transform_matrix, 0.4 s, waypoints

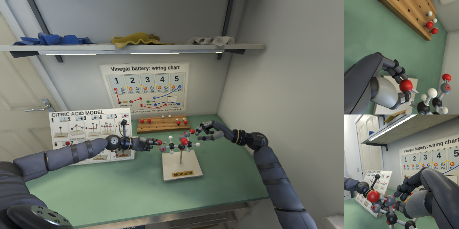R 522 60 236, -41 80 -45, 52 61 60, 4, tips 15 37 125, 23 56 125, 6 57 125, -10 40 66, -22 39 60. L 517 276 111, 30 -95 -6, -66 -25 71, 21, tips 14 -27 124, 24 -63 125, 6 -63 125, -10 -43 57, -22 -42 51. Base. Head 22 33. Camera 133 33 590, 78 31 -55, 37 -93 0
right matrix: -0.752 0.517 -0.408 0.522 -0.016 0.605 0.796 0.060 0.659 0.605 -0.447 0.236; gripper: 0.004; thumb: 0.015 0.037 0.125; index: 0.023 0.056 0.125; middle: 0.006 0.057 0.125; ring: -0.010 0.040 0.066; little: -0.022 0.039 0.060
left matrix: 0.693 -0.657 0.297 0.517 0.175 -0.247 -0.953 0.276 0.699 0.713 -0.056 0.111; gripper: 0.021; thumb: 0.014 -0.027 0.124; index: 0.024 -0.063 0.125; middle: 0.006 -0.063 0.125; ring: -0.010 -0.043 0.057; little: -0.022 -0.042 0.051
base: 0.000 0.000 0.000
head: 0.382 0.580

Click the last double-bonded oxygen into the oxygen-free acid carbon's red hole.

right matrix: -0.800 0.435 -0.413 0.528 -0.022 0.668 0.744 0.084 0.599 0.604 -0.525 0.237; middle: 0.007 0.057 0.125; ring: -0.010 0.041 0.066
left matrix: 0.690 -0.654 0.308 0.478 0.240 -0.195 -0.951 0.290 0.683 0.730 0.022 0.117; gripper: 0.006; thumb: 0.015 -0.037 0.122; index: 0.023 -0.059 0.123; middle: 0.006 -0.058 0.123; ring: -0.010 -0.043 0.056
head: 0.380 0.580
